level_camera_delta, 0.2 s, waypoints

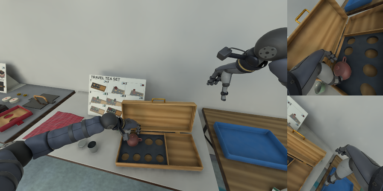R 309 248 387, 0 100 0, 5 0 100, 96, tips 15 -12 123, 21 106 124, 4 106 125, -13 107 122, -28 104 102. L -65 561 378, 0 100 0, -74 0 -67, 58, tips 15 -10 125, 24 -83 125, 7 -83 125, -10 -41 64, -21 -39 58. Base. Camera 637, 0 59 81, 100 0 0

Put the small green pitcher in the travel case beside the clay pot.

R499500501 L500490500500501500501t500500500i500500500m500500500r500500501l500500500
